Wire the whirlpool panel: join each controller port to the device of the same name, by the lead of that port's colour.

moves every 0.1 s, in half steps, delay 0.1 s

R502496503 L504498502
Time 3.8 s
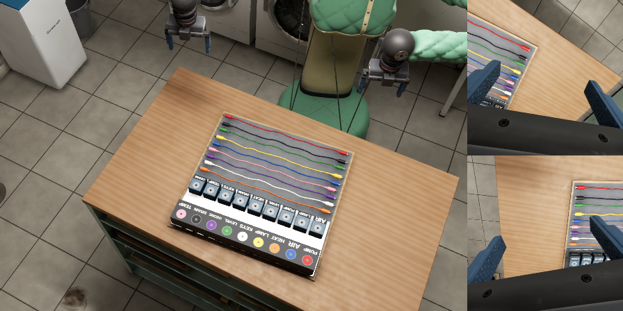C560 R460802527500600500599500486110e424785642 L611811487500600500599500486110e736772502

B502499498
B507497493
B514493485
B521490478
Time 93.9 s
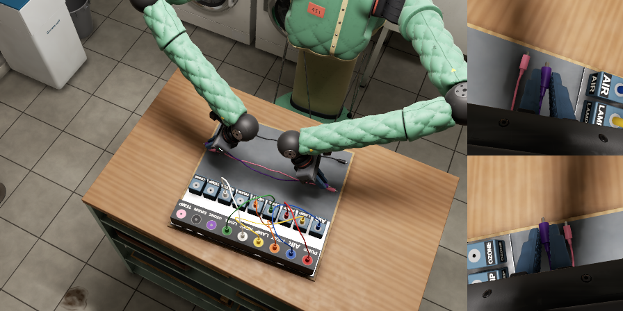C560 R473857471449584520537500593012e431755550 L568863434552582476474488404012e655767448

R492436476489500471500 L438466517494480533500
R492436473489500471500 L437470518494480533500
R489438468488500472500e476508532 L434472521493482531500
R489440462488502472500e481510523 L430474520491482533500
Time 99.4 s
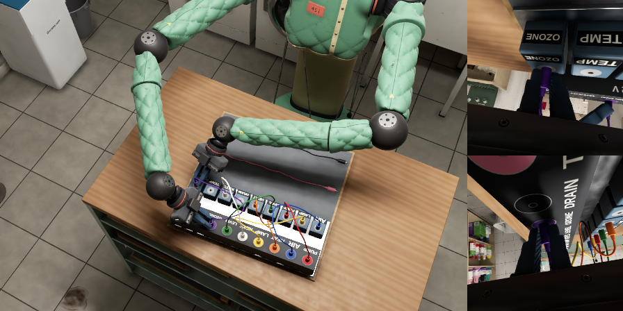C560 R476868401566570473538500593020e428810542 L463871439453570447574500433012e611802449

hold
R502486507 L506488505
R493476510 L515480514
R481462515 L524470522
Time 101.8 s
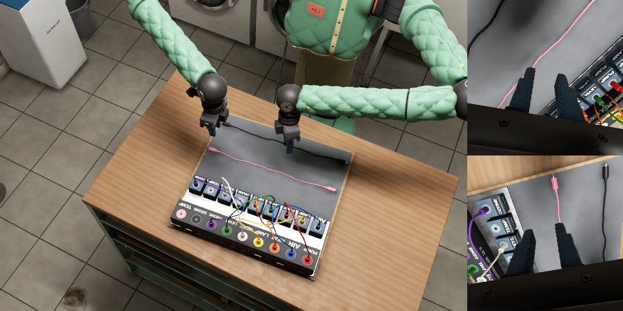C560 R481838475494600501538501593027e414759576 L546853463509597478509478403027e660764449

R530520571512500528500 L583506511507520469500
R527526571514500529500e523480464 L583508511506520467500
R527532568514500529500e527478456 L583510511507522466500
R525536564512500528500e529484451 L578512510507520469500
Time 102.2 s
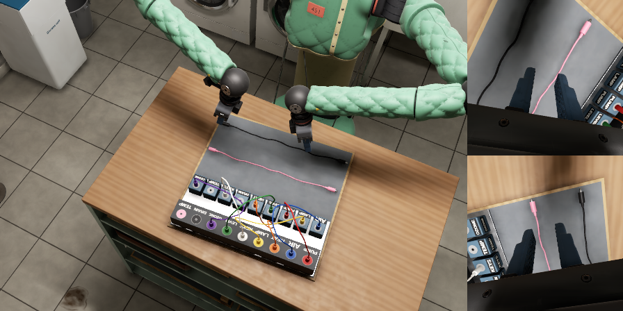C560 R486843487477597509538500593027e417756574 L560855464525595480492482402027e664763450

R525542561511500529500e533492441 L577516511507520469500
R523548554512500528500e537500433 L574522511507520469500
R523558549512500528500e538512423 L573530510507522469500
R519568545511500526500e541520421 L571538508506520470500
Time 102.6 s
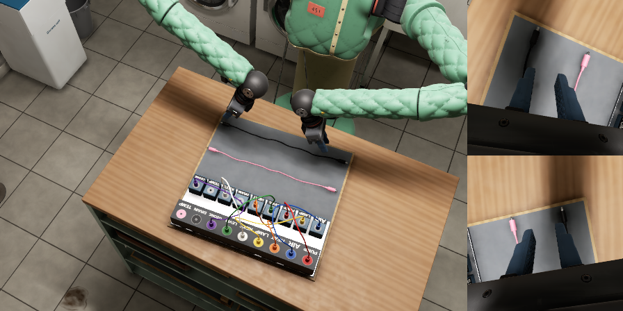C560 R491854500455588518538501593027e425753560 L578860466545587480472492404027e666763450

R516574536508500521500e537530425 L560544506503516476500
R511572524506500514500e529536437 L543548507504510484500
R506562514505500507500 L524546506502506491500
R503552508502500504500 L512542505500504494500
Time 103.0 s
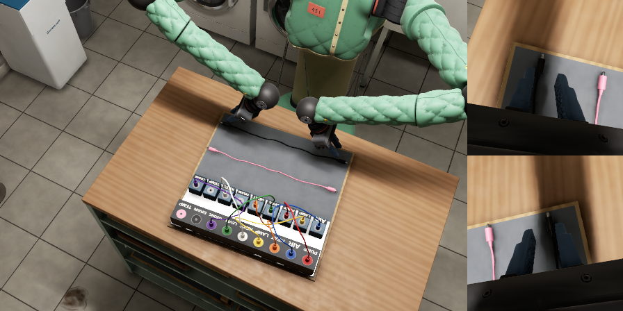C560 R493870505445581522538500593027e431758548 L587871467554581478463499407027e665767449

R502538504 L503530503e480520492
R500524503 L500520503500500500500e486514495
R500512503 L500508503
R501502501
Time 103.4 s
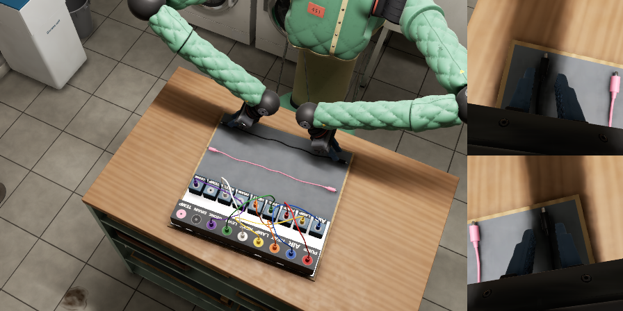C560 R493876506445580522538500593027e432762545 L588876467555580477462500407027e663769448

hold
hold
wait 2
R499498501 L499498501
hold
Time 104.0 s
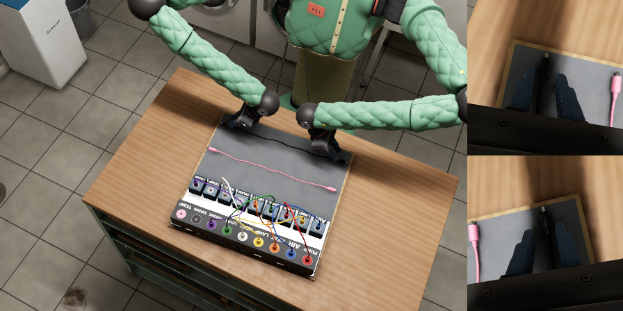C560 R493876506445581522538500593027e432762545 L588876467555581477462500407027e663770448

L499498501
hold
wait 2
R497500500501510501494 L504500504500504497494
R493502499501520501500 L506502505498508496500
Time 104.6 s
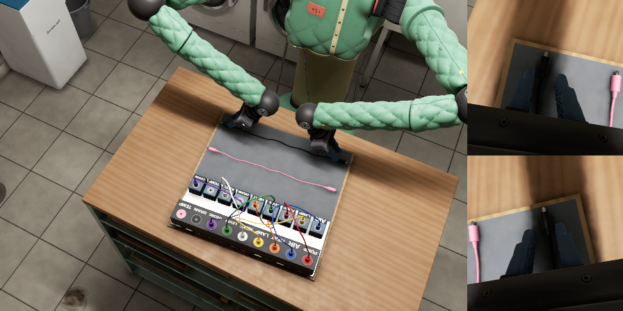C560 R493876506445581522538500593027e431763545 L587876467555581477462500407027e663770448

R493504499502524504500 L507504504498510496500
R492504500502522504500 L507504504498508496500
R490510505505516507500 L511510500495504493500
R486516509506506511500 L515516495495502490500
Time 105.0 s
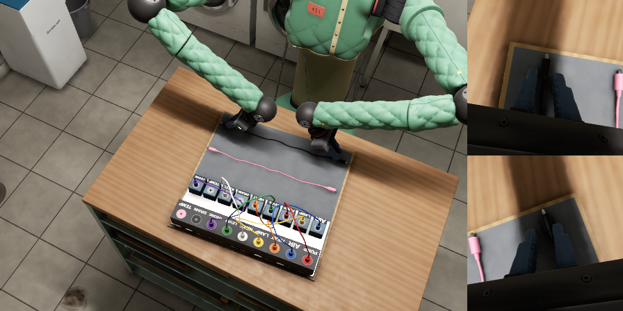C560 R491877505447579532552500585021e431765544 L589877468556578473457500410021e661770448

R485524511508500512500 L520522494495500487500
R486524512508500512500 L520524494492500488500
R491518510506500508500e516514477 L513520495494500492500
R492516509503500506500 L507514498497500494500
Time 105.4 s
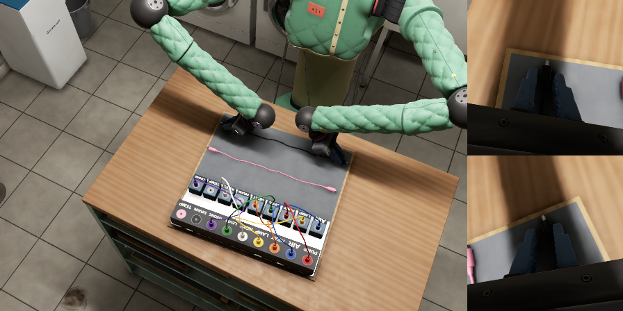C560 R489882507442573537553500585021e433768541 L592882466562573470456500410021e657772447

R496506504 L504506501
hold
R499504504500500500479 L503504503500500500479
hold
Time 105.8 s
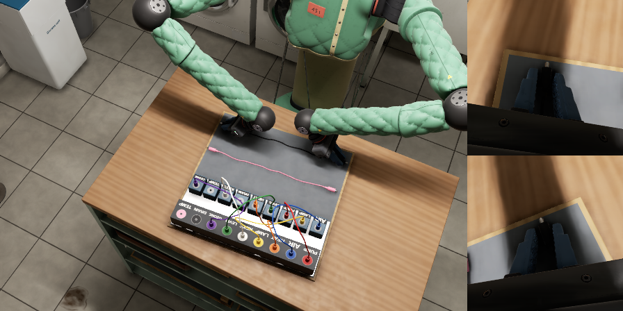C560 R488883507440571538554500584021e435768539 L593883466563571469456500410021e656773447

hold
hold
L501504499
hold
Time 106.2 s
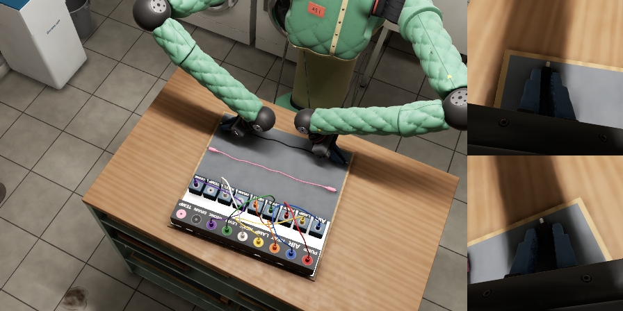C560 R488883507440571538554500584021e435768539 L593883466564570469456500410012e655774447

hold
hold
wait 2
R499484501 L500488500
R499460501499500499500 L497470500500500503500
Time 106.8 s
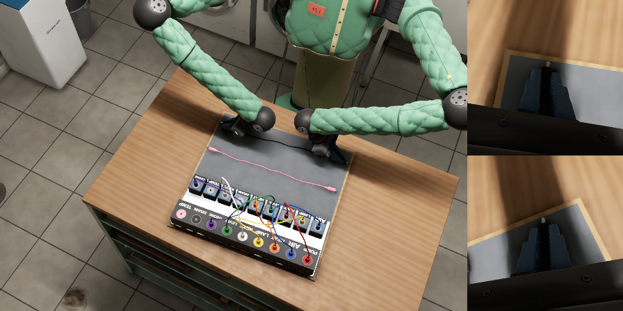C560 R488883508440571538553500585012e435768539 L593883466564571469456500410012e656773447

R499426499497500494500 L490446505499496507500e516470506
R499406499494498489500 L485432508498492511500e519462509
R497396492491498483500 L475428507495488520500
R492398482488498478500e465460574 L465432503494484527500
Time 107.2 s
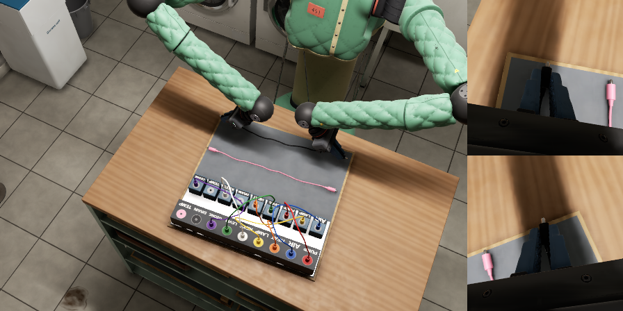C560 R487866506445577534553500585012e429757550 L589871466559576471461495408012e661766449

R486406471486498474500e461472578 L457440496494480530500
R484420464486498474500e463488569 L453452492494480530500
R480430457486498474500e467498562 L450462489494480533500
R478434450485496472500e471504555 L447466487493480534500
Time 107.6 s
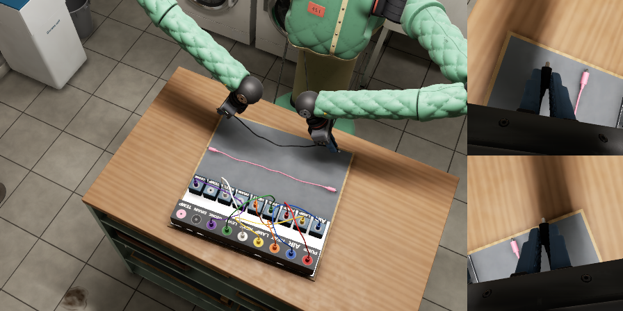C560 R484850500459587526551498586012e423753564 L581861465547585474475485404012e666762451

R477440446486496471500e474510546 L446468485493480534500
R475444439486496471500e477516533 L441472484493480534500
R472452433483498471500e480522525 L438476481493480534500
R472460430485498472500e484526515 L438480478493480534500
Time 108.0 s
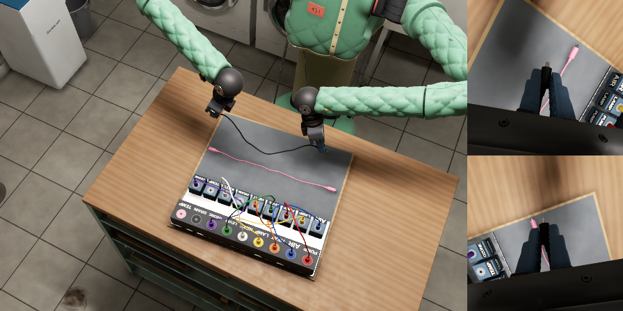C560 R479838488478596516548496587012e417753576 L569855462528593476494476403012e670762451

R470464426485498472500e487528505 L438482476493480534500
R471470422485496472500e490532496 L438486473493480534500
R473474420483496471500e492536488 L437488474494480536500
R473480420485498472500e495536482 L437490474494480536500
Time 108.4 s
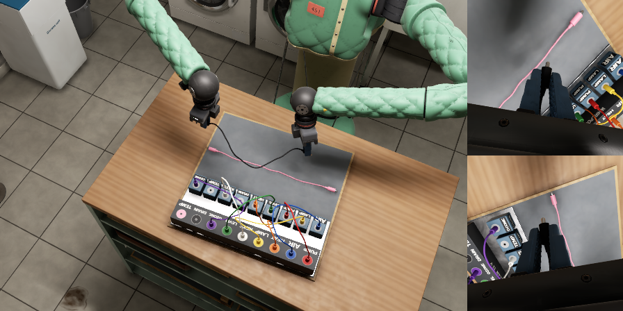C560 R472831472498600506546496589012e414758579 L555852456509596474515473405012e670764451

R471486419485498472500e498538476 L437488471493480534500
R474492419485498472500e500540470 L438492470493480534500
R475498417485498472500e503546462 L436496469493480534500
R478500415483498471500e505548456 L436496466493480534500
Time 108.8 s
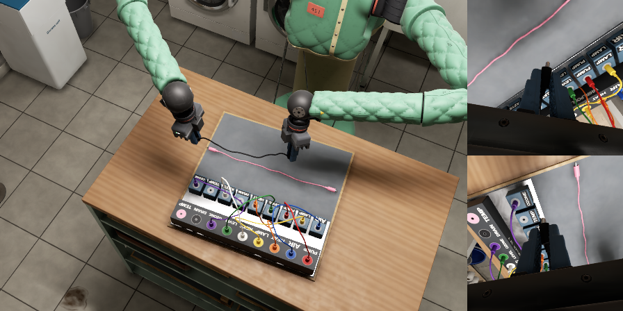C560 R465829454519598495544496590012e412765577 L541851450490595469536475410012e669768450

R482506416483498471500e508554450 L438500467493480534500
R482512416483498471500e511558447 L438500467493480534500
R485518418485498472500e515562443 L439502466493480534500
R490524420483496474500e517568440 L441504464493480534500
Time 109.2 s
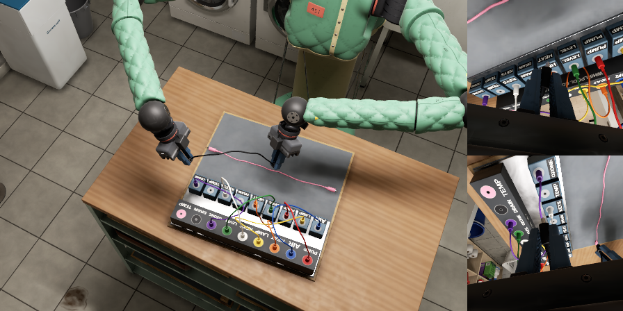C560 R460831436539591485541497591012e413774570 L527851443473589462554481418012e665774448

R495532422483498474500e521572433 L441506464493480534500
R498538422485498472500e527576430 L439508463493480534500
R504554422485498472500e534584422 L436516457493482531500
R513566424486498476500e539586425 L436522454493484529500
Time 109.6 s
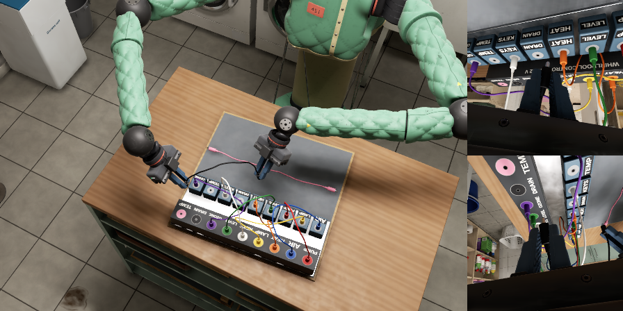C560 R458839419557579477539499592012e416787561 L514853434459579454568493427012e661783446

R520570440491500483500e540576430 L442526457494488521500
R524568457494500489500e539566440 L455530464496492513500e467536494
R525558476e532554453 L469530474497496506500e459538497
R521548489e527542462 L481528485e470538497
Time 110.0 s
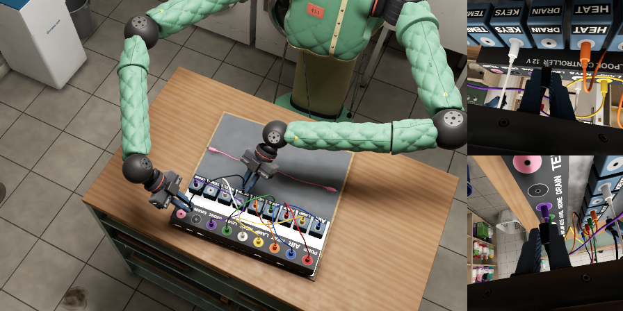C560 R461854407566571473538500593012e421800550 L502860425453571448574500433012e653792444

R517536496e524530468 L491526492e476532500
R511524500 L498516496
R507514501 L503510500
L503504503
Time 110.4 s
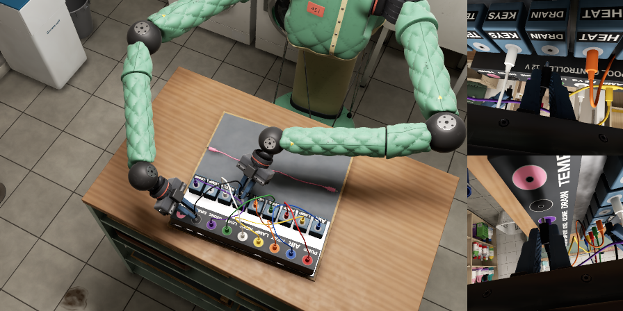C560 R464862406565571473538500592012e423804548 L500865424453571447574500433012e649797444

hold
hold
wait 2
R503494503 L504496501
R504494501
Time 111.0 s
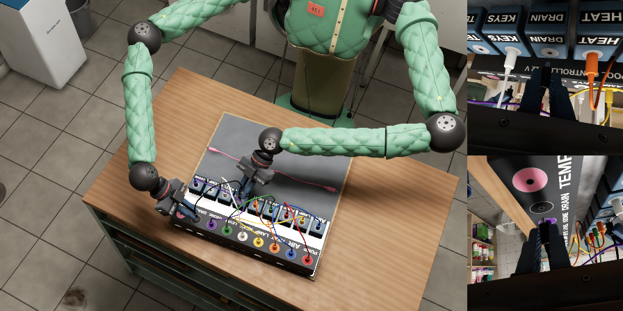C560 R464862406565571473538500592012e423805548 L500865424453571447574499433012e649797444

L504496501
hold
R503496503
hold
R503500503 L503502503
R503508503 L503508503
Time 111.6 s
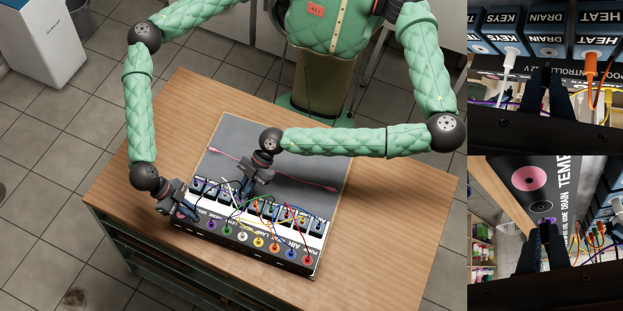C560 R464862406565571473538500592012e423805548 L500865424453571447574499433012e650797444

R503516503 L501516501500500503500
R503518500 L501516501
R503518500 L501518501
R503518503 L503518503
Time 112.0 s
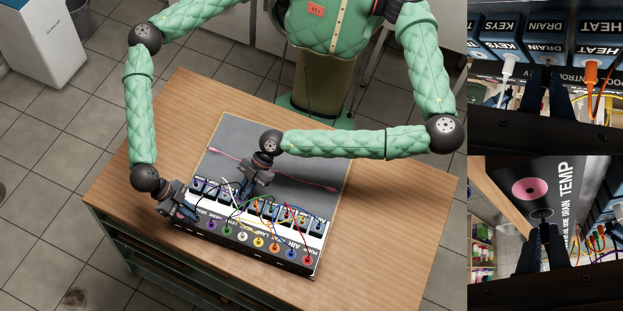C560 R464865406565571473538500593012e423807548 L500868424452571447574500433012e650800444

R503518503 L503522503
R503524503 L503528503501500499500
R503526503 L503530503
hold
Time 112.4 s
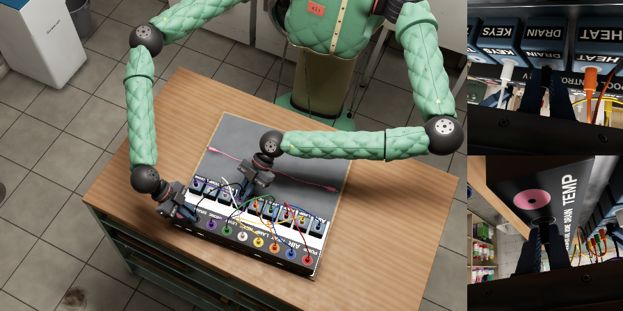C560 R464868406566570472538501592012e424810547 L500870424452569446575500433012e650803444

hold
hold
R503506503 L503510503
R503498503503498503515 L503500503504500496515
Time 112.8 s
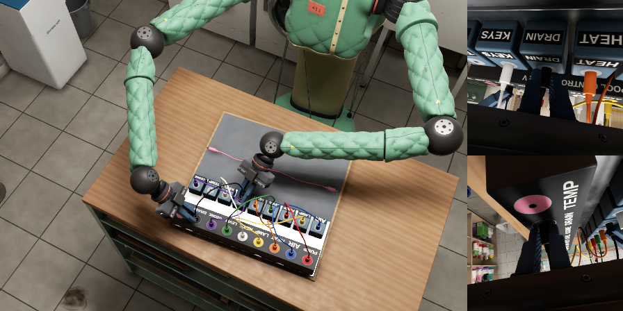C560 R464868406566569472538501592012e424811547 L500871424451569446575500433012e650804444

hold
L503496503
hold
hold
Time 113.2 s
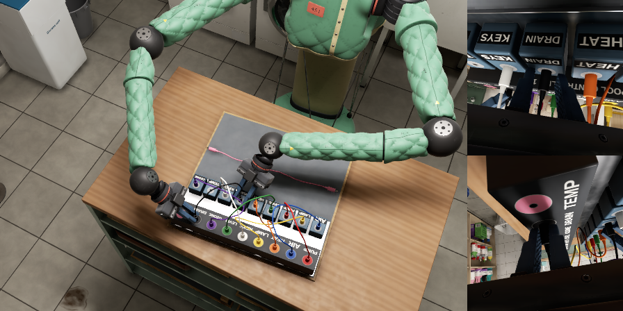C560 R464868406567570473537500593012e424810547 L500872424453570447575500433027e649803444

R503496503
R502492504 L504494504
R490480507 L512486511
R478464515 L521474519
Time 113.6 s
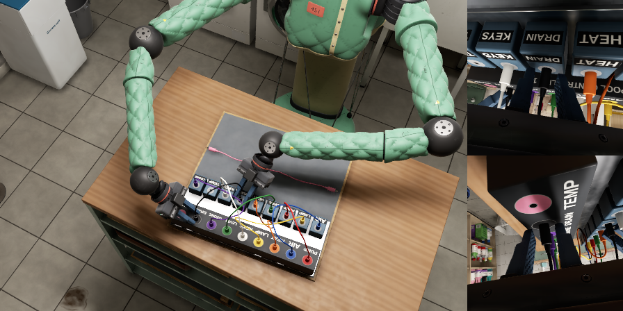C560 R464868406566570473537500593027e423810548 L500871424453571447575500433027e650803444

R467438524e496480504 L534460528e520482499
R466422534500500503500e489466512 L544450535503502497500e528470499
R472410548503500511500e484450520 L558448537502508489500e538456503
R484416559509500519500 L566454534505514480500
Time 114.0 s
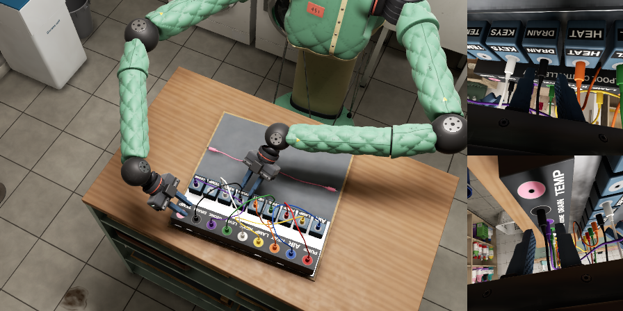C560 R458857410565571473538500593027e420804553 L506864429453571448574500433027e656798444

R497428560510500525500 L565466527506518473500
R505446556512500528500 L559476519507520469500
R511460556512500528500e499446510 L554482515509522467500
R514466556511500529500e502442507 L554484512509522467500
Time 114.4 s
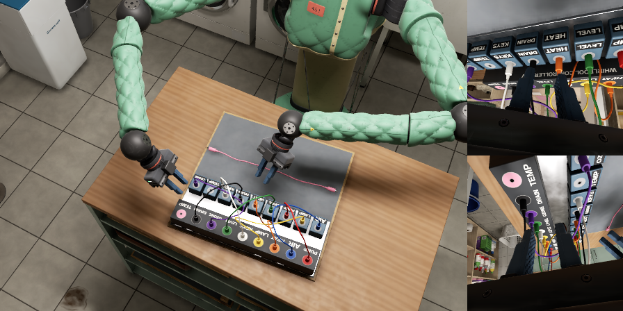C560 R456843423553582478538500593027e415790562 L519857435461580455565490424027e664786446

R518470560513500531500e503446508 L558486510509522467500
R524474563513500531500e506454503 L557486512509522467500
R528480564514498529500e507460501 L558488510509522467500
R527486563512498528500e507462501 L557492509509522467500
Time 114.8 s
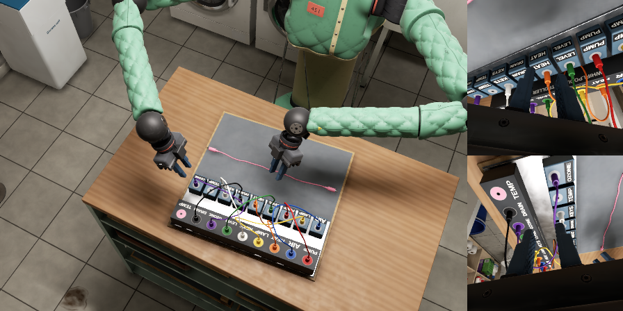C560 R459837436532594486538501592027e413775569 L532854437476591467546481413027e669775448

R527492563514500529500e510464495 L558496508509522467500
R528498561514500529500e512468490 L557496506507522469500
R532502562513500531500e514470488 L560498506506522467500
R532508560511500529500e515472484 L558500505507520469500
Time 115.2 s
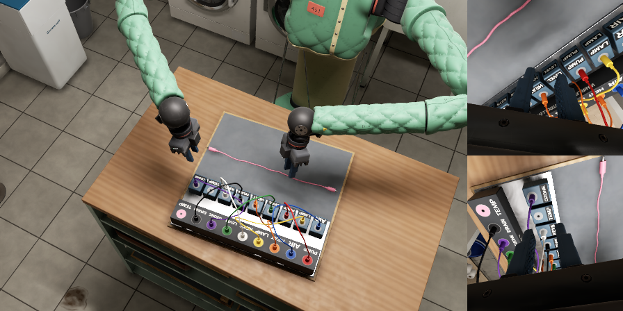C560 R464836448514599494538500593027e414769570 L542853439491596474528477407027e670771449

R532512560511500529500e518474478 L557502506509522467500
R532516557512500528500e520478472 L555504505509522467500
R531524555514500529500e523480467 L555508505506522467500
R530528553514500529500 L555508502506520467500
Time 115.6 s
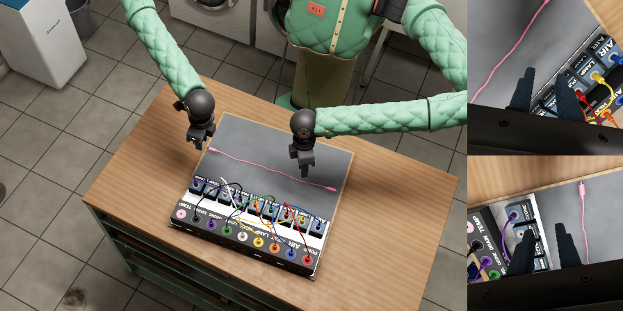C560 R470839460493600502538501593027e416762570 L554854440510597479508479403027e671767450

R527532547512500528500 L552512502507520469500
R527538544512500528500 L550516502507522469500e473496497
R524544541513500531500 L548520501507522466500
R523548537513500531500 L544522502507522466500
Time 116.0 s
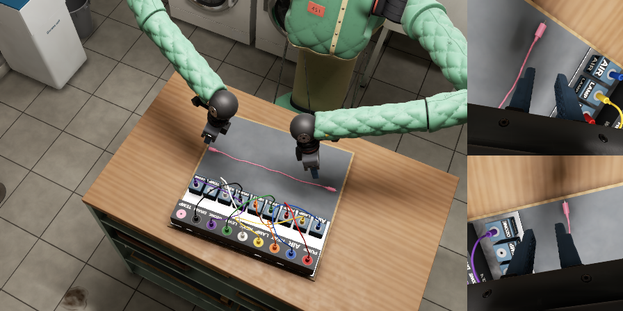C560 R475846470473596511538500593027e420758564 L564857440529594481488484402027e669765450

R518554530512500528500e540504433 L540528501507522469500
R517560526511500526500 L534536501506520470500
R515568522510500525500 L528544502506518473500
R511572518508500521500 L521550503503514479500
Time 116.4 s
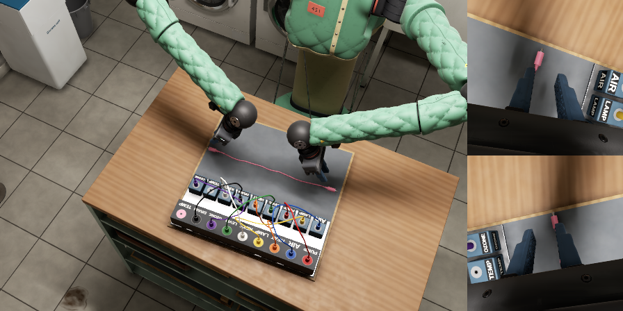C560 R479858476454587518538500593027e428757552 L572863439547586480470494405027e663765449

R506564511506500511500e525536449 L514546502502510486500
R505554507503500506500e520532461 L506538503
R502538504 L501526501
R502526504 L502520504500500500500
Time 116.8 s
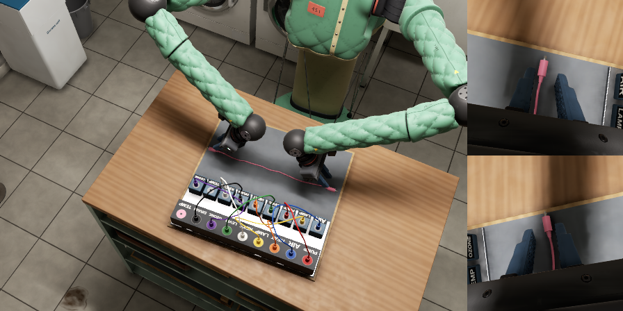C560 R481872478445581522538500593027e433763543 L575873439555581478463500407027e658769448

R501512501 Le484510496
R501502501
L500496500
hold
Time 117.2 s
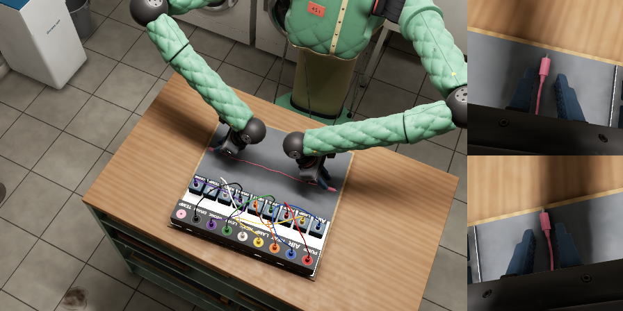C560 R481876478445580522538500593027e433765541 L575876440555581478463500407027e657770447

hold
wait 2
R500498503 L499498501
hold
hold
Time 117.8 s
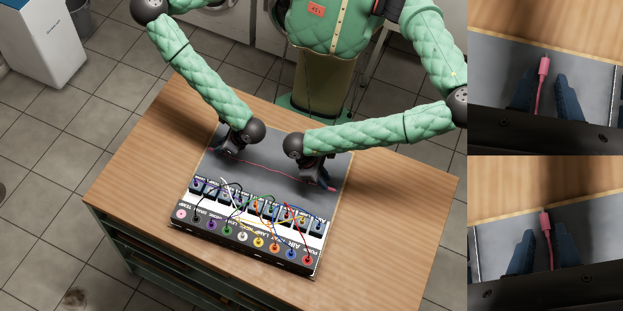C560 R481876479445581522538500593027e433765542 L575876439555581478463500407027e656771447

hold
R490512505503500508495 L513510498497498492494
R479524508506500517500 L524524495494498483500
R475532510508500518500 L525532493492498482500
R479528508505500515500 L520526494494498486500
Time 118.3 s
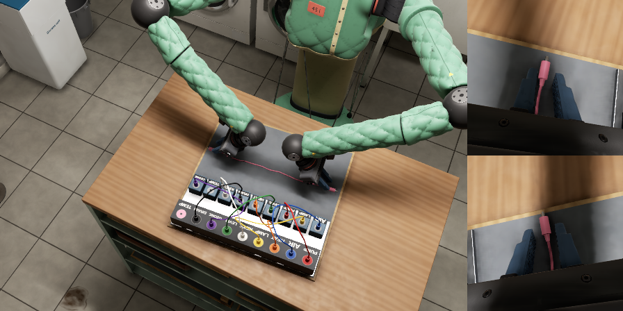C560 R478880479439576524538500593022e435767538 L578880438561576476464500407021e652773447

R488520508503500511500 L514520497497500489500
R495512506 L510512501
L506504503
hold
